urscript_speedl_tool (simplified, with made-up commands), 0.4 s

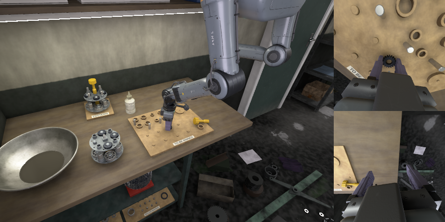R 360 518 1098, 0 100 0, 77 0 64, 94. L 37 671 763, 0 100 0, 18 0 98, 36. Base. Camera 1519, 2 60 80, 100 -4 0

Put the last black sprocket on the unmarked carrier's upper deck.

right: speedl(in_tool([0.000, 0.000, 0.000, 0.00, 0.00, 0.00]), a=5)
right: rq_move(0)
left: speedl(in_tool([0.004, -0.005, -0.051, 0.00, 0.00, 0.02]), a=5)
left: rq_move(254)
set_base([0.000, 0.000, 0.000])
